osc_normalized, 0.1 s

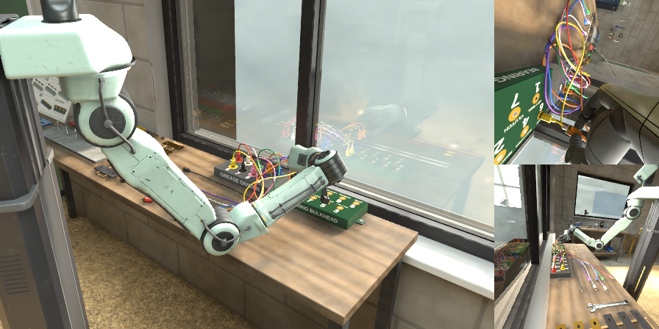R 653 320 124, 59 71 -40, -77 64 1, 1, tips 23 41 129, 24 67 131, 8 54 74, -14 52 67. Base. Camera 182 -883 742, 19 88 -44, 98 -21 0

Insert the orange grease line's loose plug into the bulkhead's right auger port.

[0.049, -0.001, -0.059, 0.044, -0.030, 0.015, 1.00, 0.002, 0.006, -0.002, 0.002, -0.006, -0.006, 0.000, 0.000, 0.000, 0.000, 0.000, 0.000, 0.000, 0.000, 0.000]
